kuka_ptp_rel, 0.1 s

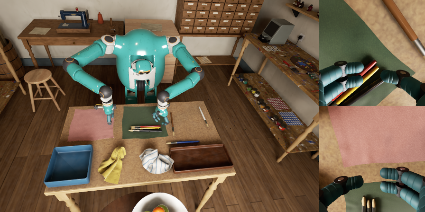R joints 79 60 -74 95 88 -82 -128, 485 -224 86, 0 1 -100, -100 0 0, 24, tips 0 -21 130, 12 20 131, -12 20 131. L joints 79 40 -74 86 -99 82 103, 489 100 42, 1 -1 -100, 75 66 0, 25, tips 0 21 129, 12 -20 130, -12 -20 130. Torso joints 486. Base. Camera 1316 -81 1000, -71 14 -69, 13 99 7

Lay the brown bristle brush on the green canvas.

R: GRIP(23.9)
L: PTP_REL {A1 -0.54, A2 1.39, A3 0.27, A4 0.98, A5 -0.07, A6 0.13, A7 3.89}
L: GRIP(24.4)
